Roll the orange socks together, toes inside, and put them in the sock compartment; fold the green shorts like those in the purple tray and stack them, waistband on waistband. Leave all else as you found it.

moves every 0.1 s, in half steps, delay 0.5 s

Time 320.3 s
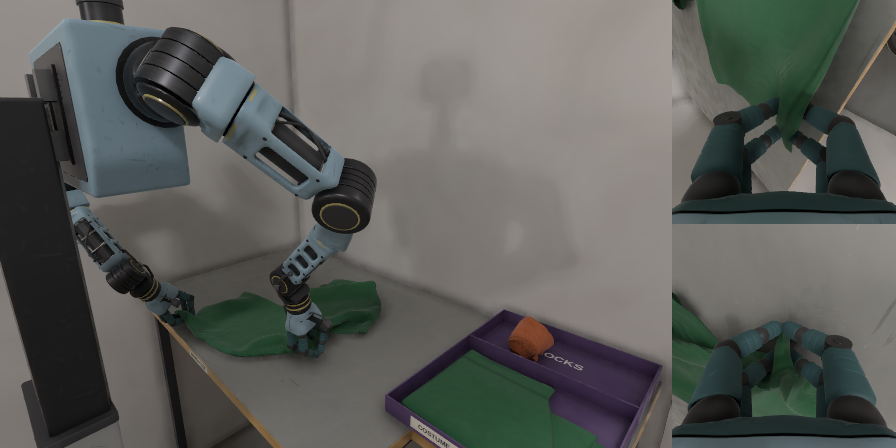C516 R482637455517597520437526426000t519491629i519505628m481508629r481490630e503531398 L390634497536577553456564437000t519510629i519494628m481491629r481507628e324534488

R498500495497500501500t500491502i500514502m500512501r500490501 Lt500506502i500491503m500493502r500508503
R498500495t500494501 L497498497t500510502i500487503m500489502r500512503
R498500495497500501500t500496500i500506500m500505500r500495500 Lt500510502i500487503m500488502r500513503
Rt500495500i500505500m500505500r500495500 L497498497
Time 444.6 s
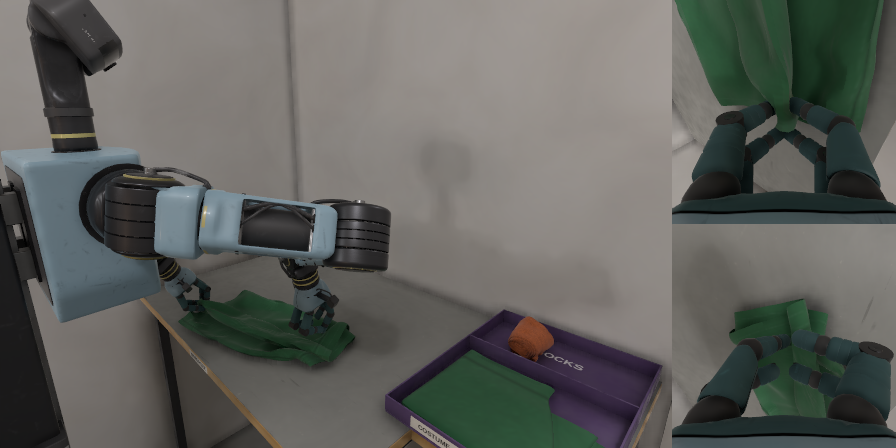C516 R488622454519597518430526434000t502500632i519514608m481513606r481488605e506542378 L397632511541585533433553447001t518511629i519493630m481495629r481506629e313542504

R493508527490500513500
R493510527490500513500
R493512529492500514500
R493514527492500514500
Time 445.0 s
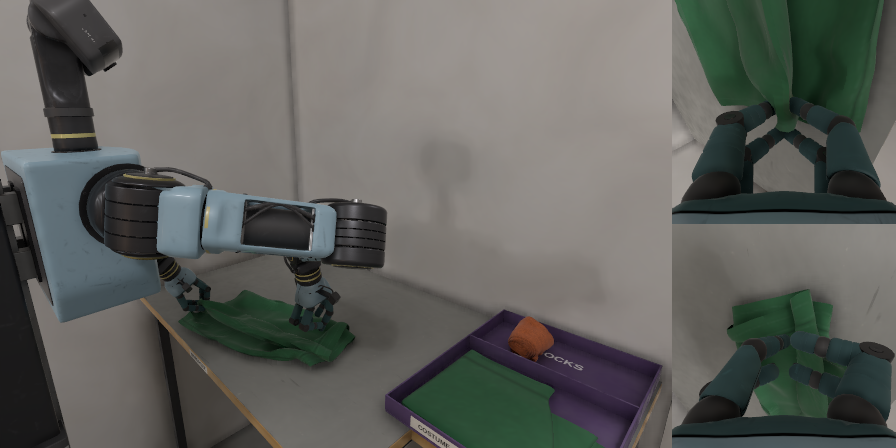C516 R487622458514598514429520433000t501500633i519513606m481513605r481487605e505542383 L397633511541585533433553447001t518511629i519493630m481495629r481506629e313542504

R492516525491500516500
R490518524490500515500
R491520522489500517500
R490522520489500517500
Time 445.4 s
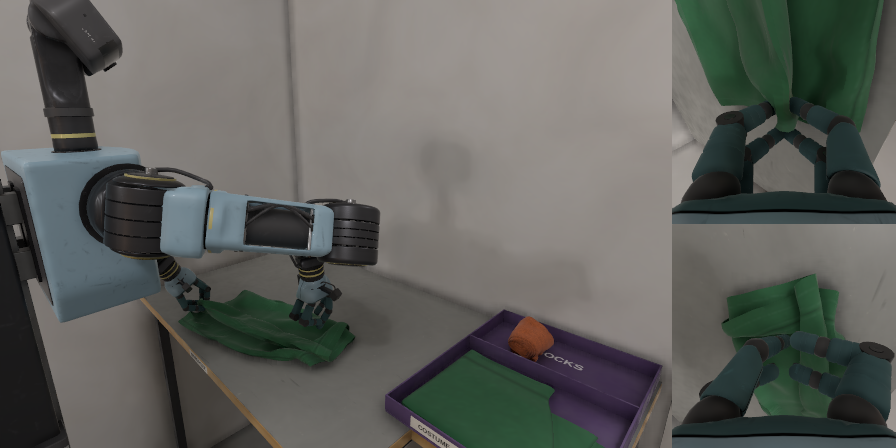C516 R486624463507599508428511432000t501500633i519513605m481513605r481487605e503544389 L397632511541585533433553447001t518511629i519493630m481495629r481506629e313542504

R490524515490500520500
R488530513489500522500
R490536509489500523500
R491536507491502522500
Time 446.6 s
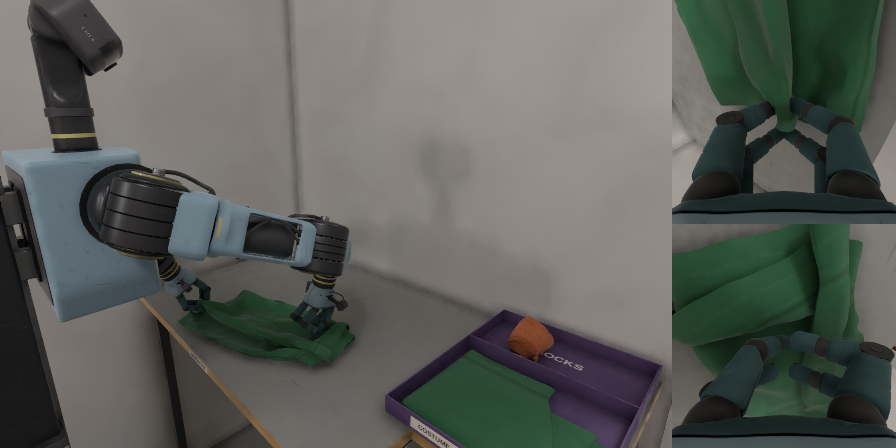C516 R481636471476597490429476434000t501500633i519513605m481513605r481487605e491555405 L397633511541585533433553447001t518511629i519493630m481495629r481506629e313542504

R478498480
R480498481
R479498483
R484498487
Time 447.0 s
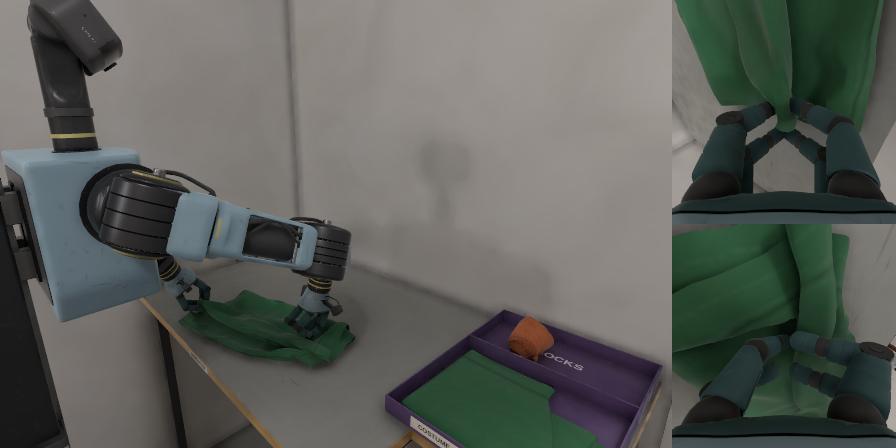C516 R477637468474596490430474434000t501500633i519513605m481513605r481487605e492556403 L397632511541585533433553447001t518511629i519493630m481495629r481506629e313542504

R488498491
hold
hold
hold
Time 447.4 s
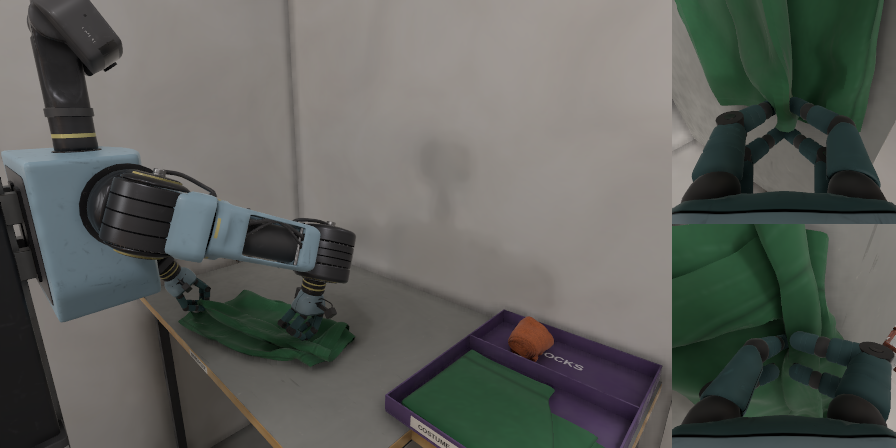C516 R474637465474596490430474434000t501500633i519513605m481513605r481487605e494555400 L397633511541585533433553447001t518511629i519493630m481495629r481506629e313542504

hold
R493496495
R486492492503500499500
R480490490
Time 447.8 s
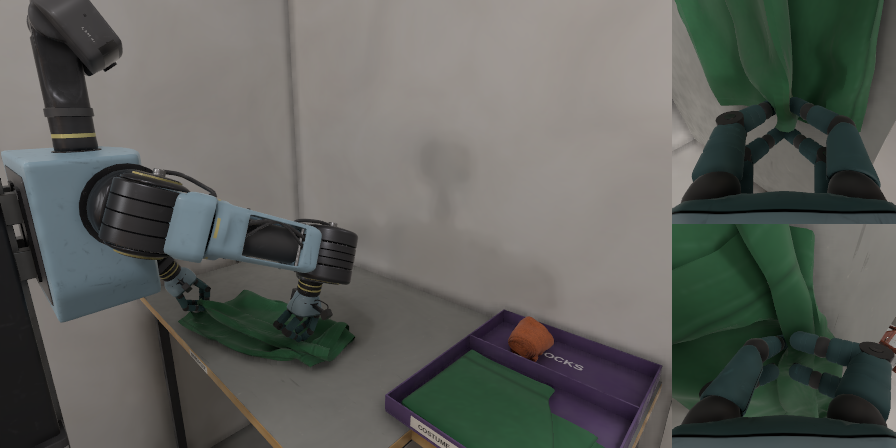C516 R472637464474596490430474434000t501500633i519513605m481513605r481487605e495555399 L397632511541585533433553447001t518511629i519493630m481495629r481506629e313542504

R478490489503498497500
R478490491503498497500
R476490490504498495500
R473490491504496495500
R473492491504496495500
R473492493506496496500e504490501
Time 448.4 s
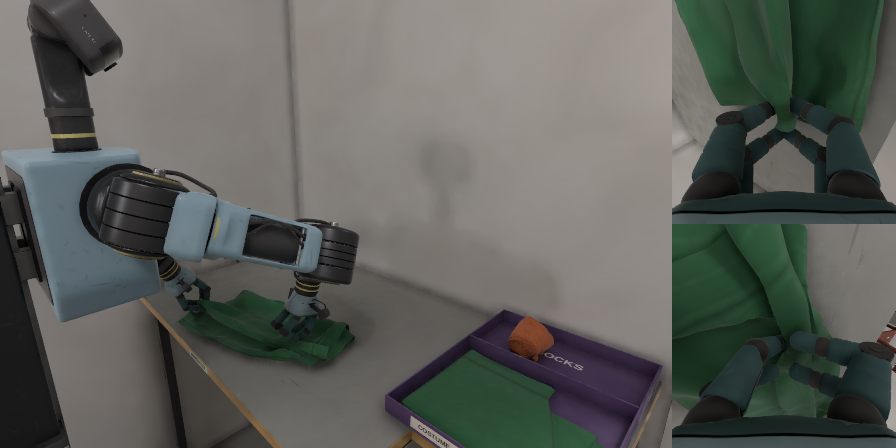C516 R470636463474596491430475434000t501500633i519513605m481513605r481487605e495555398 L397633511541585533433553447001t518511629i519493630m481495629r481506629e313542504

R473492493506496496500
R470494494507496494500
R469496496506494496500
R466496499508494497500
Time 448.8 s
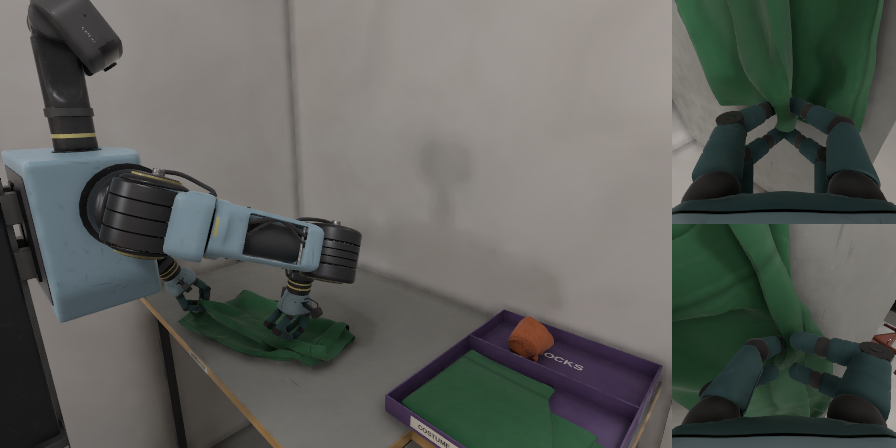C516 R466635462477597492430478432000t501500633i519513605m481513605r481487605e496554397 L397633511541585533433553447001t518511629i519493630m481495629r481506629e313542504

R465496501508492497500
R464498503508492497500
R464498505508492497500
R465498507508492497500
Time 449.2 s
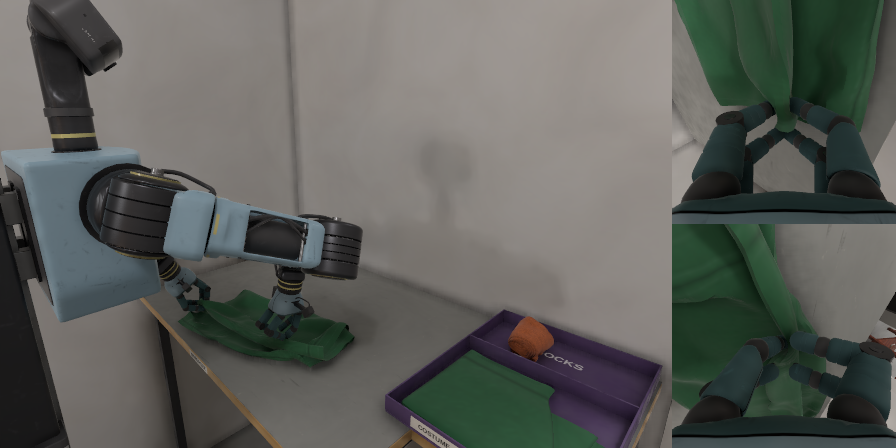C516 R462634461480598495431482430000t501500633i519513605m481513605r481487605e497553397 L397633511541585533433553447001t518511629i519493630m481495629r481506629e313542504

R462498509508492497500
R462498509510492497500
R462500509510492497500
R464500509510492497500
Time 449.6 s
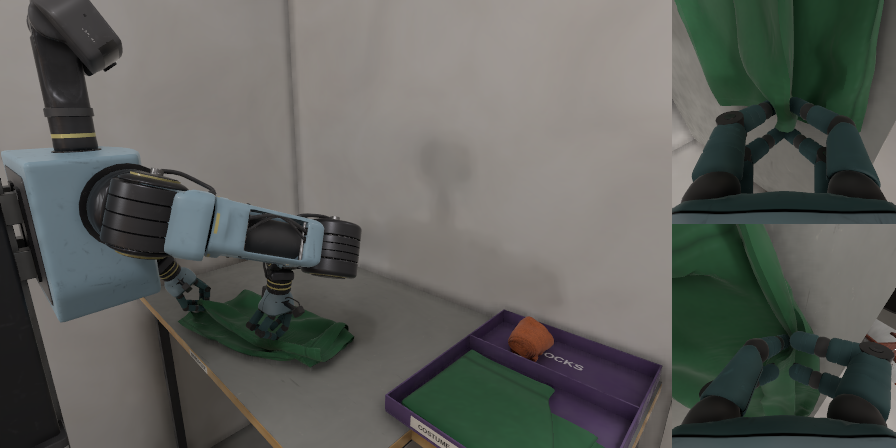C516 R456633462482598498433487427000t501500633i519513605m481513605r481487605e497553398 L397633511541585533433553447001t518511629i519493630m481495629r481506629e313542504

R464500509508494497500
R463500511508494497500
R463500511508496497500
R463500511508496497500
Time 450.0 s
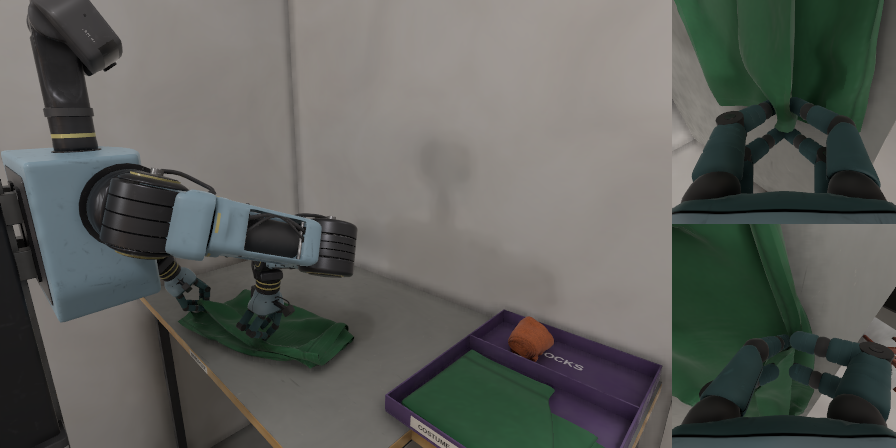C516 R450633464484599502437491423000t501500633i519513605m481513605r481487605e495553400 L397633511541585533433553447001t518511629i519493630m481495629r481506629e313542504

R466500510507496499500
R466500510507494499500
R468500511509494499500
R468500511507496499500
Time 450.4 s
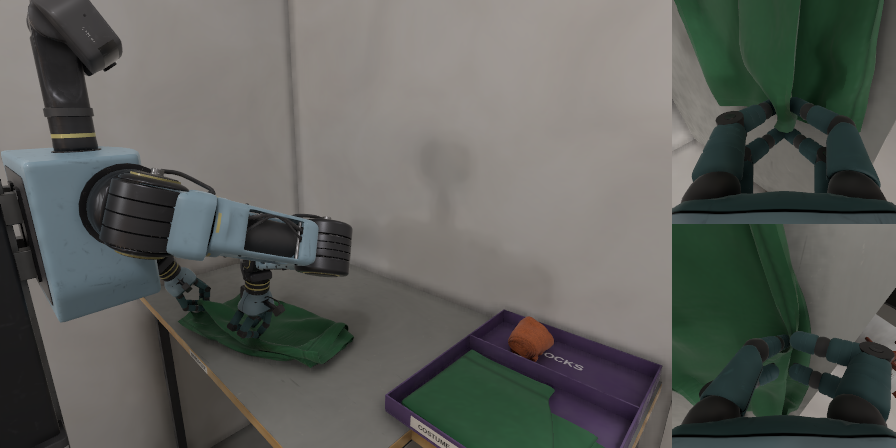C516 R444633466486599506440496420000t501500633i519513605m481513605r481487605e493554403 L397632511541585533433553447001t518511629i519493630m481495629r481506629e313542504

R470500512507498499500
R470500510507498499500
R470500510507498499500
R473500509507500499500
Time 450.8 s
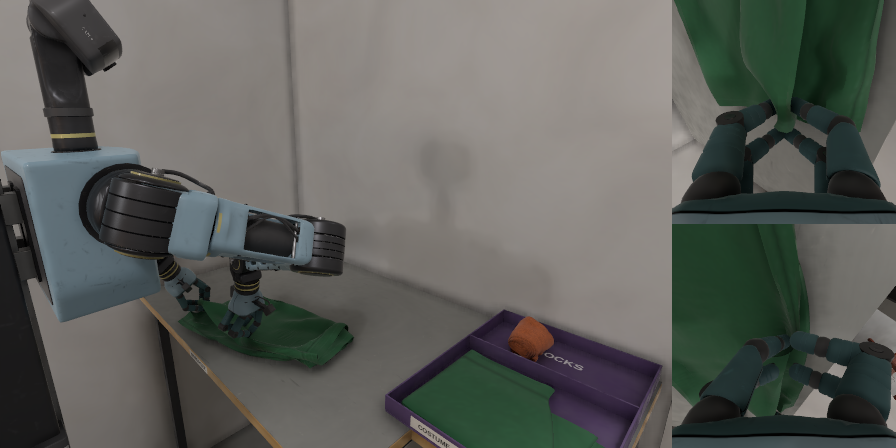C516 R438634468487599509442500419000t501500633i519513605m481513605r481487605e491555406 L397633511541585533433553447001t518511629i519493630m481495629r481506629e313542504

R473500509
R475500509506500500500
R475500507
R477500508506500500500
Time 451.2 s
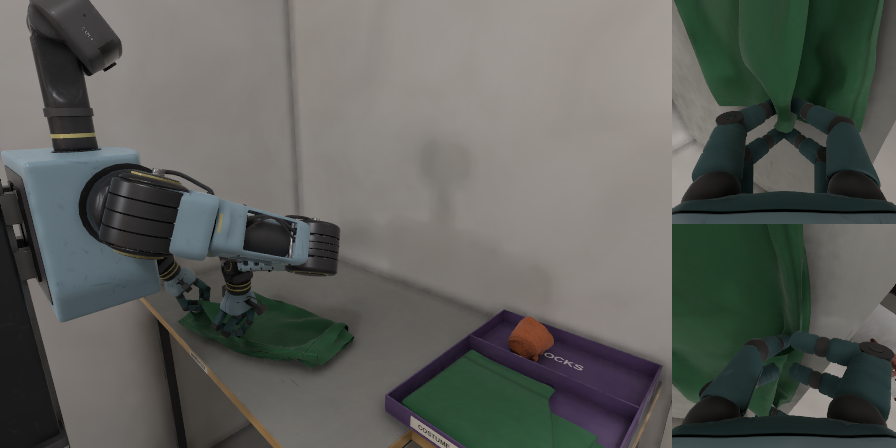C516 R433634470488598513443504418000t501500633i519513605m481513605r481487605e488556408 L397633511541585533433553447001t518511629i519493630m481495629r481506629e313542504

R477500508505500498500
R477500508505500498500
R478500506504500500500
hold
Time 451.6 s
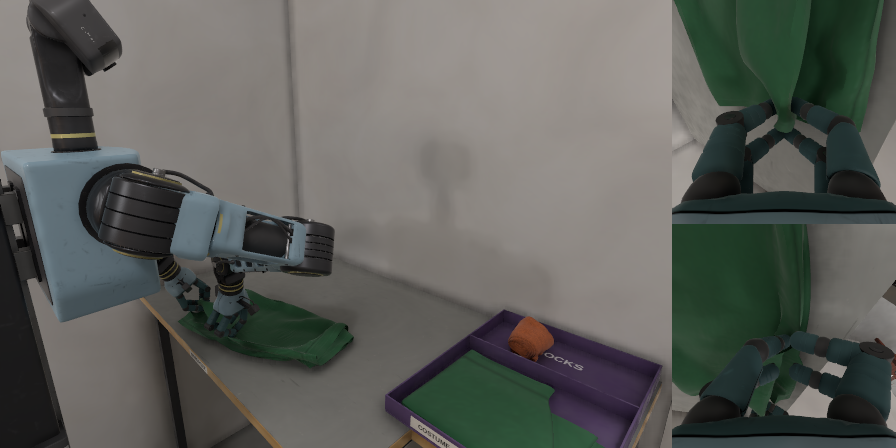C516 R429634472488598516443507418000t501500633i519513605m481513605r481487605e486557410 L397632511541585533433553447001t518511629i519493630m481495629r481506629e313542504

R493500501
hold
hold
hold
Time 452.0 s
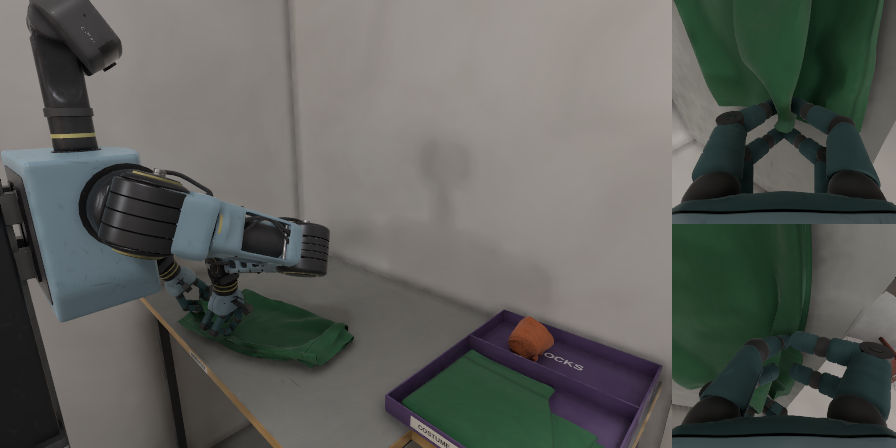C516 R425634474489598519444509418000t501500633i519513605m481513605r481487605e483558412 L397632511541585533433553447001t518511629i519493630m481495629r481506629e313542504

hold
hold
Lt500488495i500520489m500518490r500482490
Lt500487494i500521488
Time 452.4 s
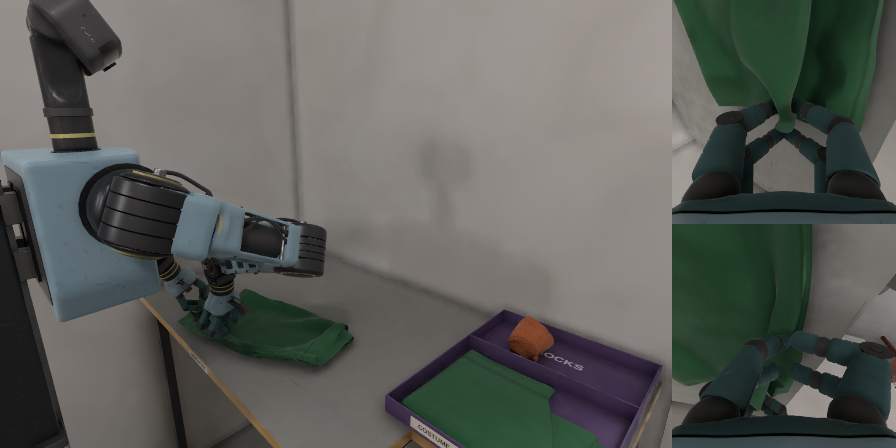C516 R423634475488597520444510418000t501500633i519513605m481513605r481487605e482558413 L397632511541585533433553447001t518511629i519493630m481495629r481506629e313542504

L499498497t500490496i500515492m500513493r500487493
Lt500498499i500502498m500500499r500499499
L497498497499500502500t500504502i500493501m500491502r500508502
Lt500507502i500489501m500488502r500511502
Lt500508502i500489502r500510502
Lt500506500i500492501m500492501r500508501
Lt500504500i500495500m500495500r500506500
L500498496497500501500t500504500i500495500m500494500r500506500
Lt500504500i500496500m500495500r500505500
Lt500505500i500495500m500494500r500506500
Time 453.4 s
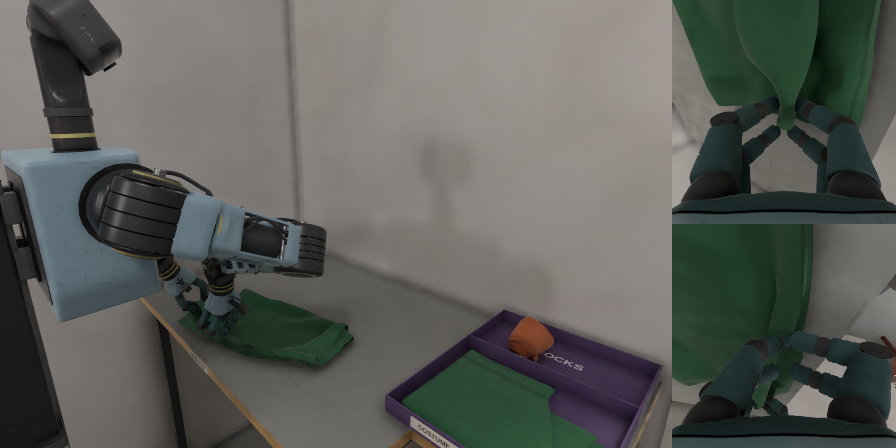C516 R423634475488597520444510418000t501500633i519513605m481513605r481487605e482558413 L396632511540585533433552447013t518515631i519486631m481487630r481513630e313542504

Lt500505500i500495500m500495500r500506500
L499498497499500502500t500505500i500495500m500495500r500506500
L500494500496500505500t500505500i500494500m500495500r500505500
L499486502494500509500t500505500i500494500m500494500r500505500
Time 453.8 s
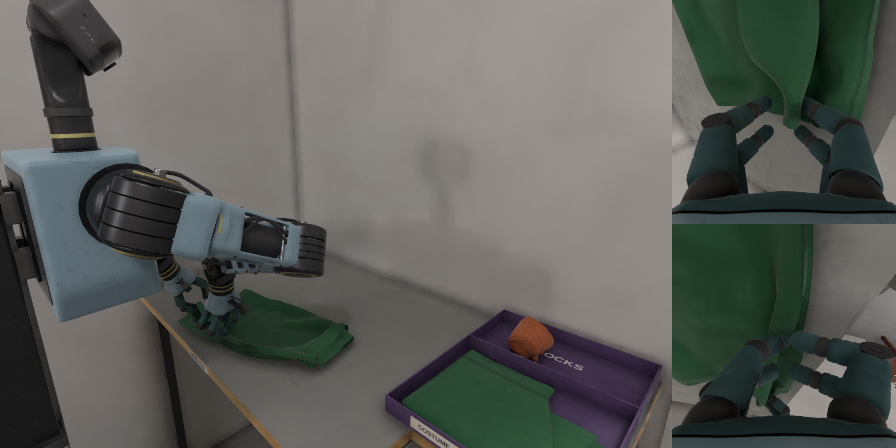C516 R423634475488597520444510418000t501500633i519513605m481513605r481487605e482558413 L396632511540586532433551447026t518521631i519479631m481479631r481521631e313542504

L496464509490500513500t500505500i500494500m500494500r500506500
L493442517486500518500t500505500i500495500m500494500r500505500
L490430524483500521500t500504500i500495500m500495500r500505500
L493430529483500521500t500503500
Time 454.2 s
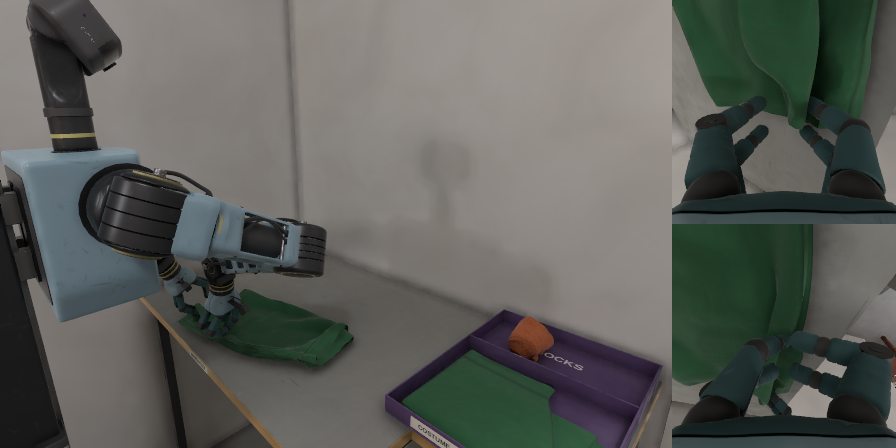C516 R423634475488597520444510418000t501500633i519513605m481513605r481487605e482558413 L396632511539586532433551446038t518527631i519473631m481473631r481527631e313541504

L499440536486500520500
L507450542486500518500
L515460549487500516500
L522466554488500514500
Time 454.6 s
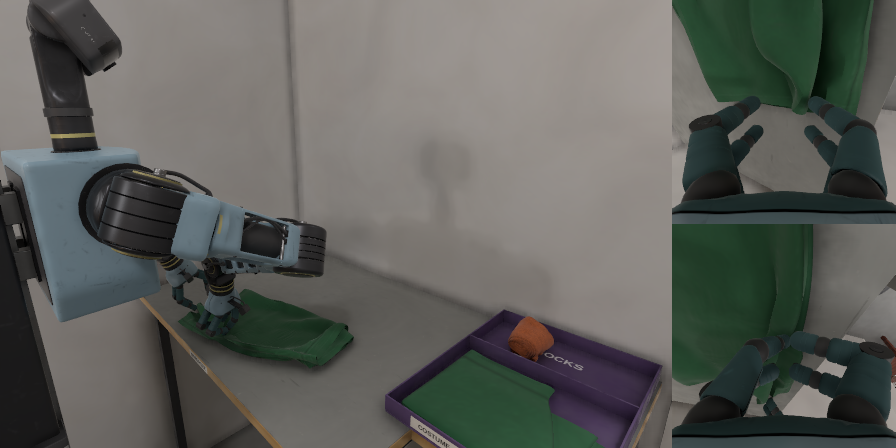C516 R423634475488597520444510418000t501500633i519513605m481513605r481487605e482558413 L395627513533591526429542443050t518533631i519467631m481467631r481533631e313537506

L526470558488500513500
L531474562490500513500
L534478565490500513500
L536484566491500512500
